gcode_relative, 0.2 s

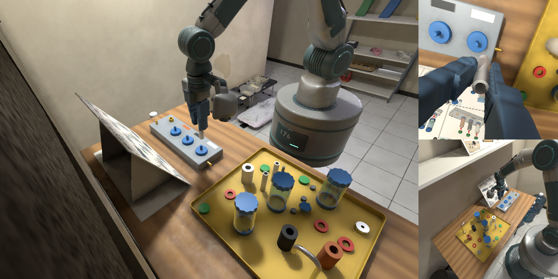R 542 -118 182, 0 0 -100, -1 100 0, 16. Base. Camera 857 328 569, -47 -61 -64, -77 63 -4

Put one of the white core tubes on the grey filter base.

G91 G1 X-0.1 Y0.2 Z-15.0 A0.0 B0.0 C0.0 S0.0
